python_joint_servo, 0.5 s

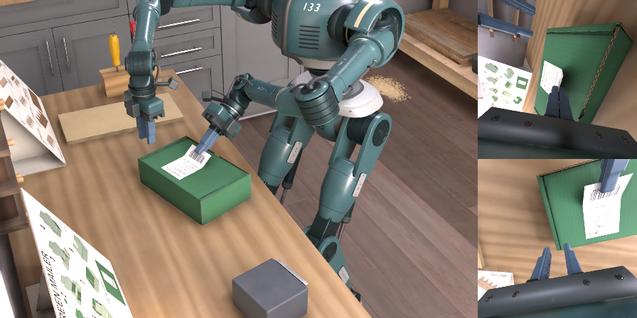R joints 99 18 -110 69 -77 77 48, 564 -102 936, 2 0 -100, 0 100 0, 26. L joints 80 15 -108 114 20 -91 19, 473 4 900, 81 0 -59, -59 0 -81, 0. Torso joints 387. Base. Camera 1399 1190 1877, -55 -62 -56, -73 68 -2
right.servo_j([1.732, 0.319, -1.915, 1.209, -1.335, 1.338, 0.840])
right.gripper.move(0.026)
left.servo_j([1.401, 0.259, -1.891, 1.985, 0.351, -1.590, 0.338])
left.gripper.move(0.000)
torso.move(0.387)
base.move(0.000, 0.000, 0.000)

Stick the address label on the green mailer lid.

right.servo_j([1.686, 0.136, -1.901, 1.061, -1.334, 1.346, 0.876])
left.servo_j([1.401, 0.259, -1.891, 1.985, 0.352, -1.590, 0.337])
